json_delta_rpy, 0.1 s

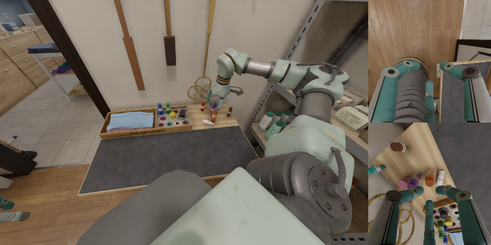R 425 -496 131, 12 -7 -99, -3 100 -7, 29, tips 0 -22 146, 20 11 147, -20 11 146. L 389 300 145, 18 1 -98, 98 1 18, 48, tips 0 32 147, 27 -16 147, -28 -16 147. Base. Head -36 46. Camera 90 -48 546, 56 -40 -72, -58 -81 0

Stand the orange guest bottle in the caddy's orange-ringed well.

{"right": {"position": {"x": -0.5, "y": -0.5, "z": -3.2}}}
